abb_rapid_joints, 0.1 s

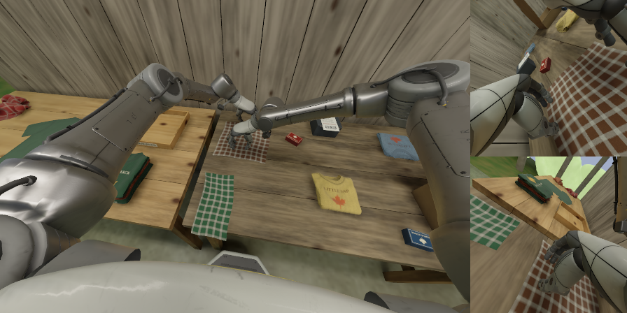R joints 89 34 -101 97 99 -25 -13, 610 62 63, 0 0 -100, 8 100 0, 43, tips 14 21 134, 25 80 136, 7 80 136, -11 81 131. L joints 87 25 -132 41 13 47 64, 796 49 61, 22 -4 -98, 8 100 -2, 43, tips 14 -21 134, 25 -81 135, 7 -81 135, -11 -81 132. Torso joints 711. Base. Head 9 52. Camera 132 12 602, 61 9 -79, 15 -99 0
T_ROB_R: MoveAbsJ [89.1,34.0,-100.9,97.2,99.3,-25.3,-12.5], vmax, fine, tool0;
T_ROB_R: g_MoveTo 43.2;
T_ROB_R: Set_thumb [13.7,21.0,134.1];
T_ROB_R: Set_index [24.9,80.3,135.5];
T_ROB_R: Set_middle [6.6,80.5,135.5];
T_ROB_R: Set_ring [-11.5,81.0,131.4];
T_ROB_L: MoveAbsJ [87.5,24.6,-132.0,40.7,12.5,47.2,64.4], vmax, fine, tool0;
T_ROB_L: g_MoveTo 43.3;
T_ROB_L: Set_thumb [13.8,-21.3,134.0];
T_ROB_L: Set_index [24.9,-80.9,135.2];
T_ROB_L: Set_middle [6.7,-80.6,135.5];
T_ROB_L: Set_ring [-11.5,-81.1,131.5];
Set_torso [710.6];
Set_base [0.0,0.0,0.0];
Set_head [8.6,51.6];

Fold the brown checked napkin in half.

T_ROB_R: MoveAbsJ [89.1,33.9,-100.2,96.5,100.3,-26.0,-13.6], vmax, fine, tool0;
T_ROB_R: g_MoveTo 42.9;
T_ROB_R: Set_thumb [14.0,21.3,134.2];
T_ROB_R: Set_index [24.9,79.8,135.5];
T_ROB_R: Set_ring [-11.4,81.1,131.4];
T_ROB_L: MoveAbsJ [85.2,22.4,-130.6,32.8,10.7,53.0,67.0], vmax, fine, tool0;
T_ROB_L: Set_thumb [14.1,-21.6,134.1];
T_ROB_L: Set_index [24.9,-81.0,135.2];
T_ROB_L: Set_middle [6.7,-80.4,135.4];
T_ROB_L: Set_ring [-11.4,-80.3,131.5];
Set_torso [707.2];
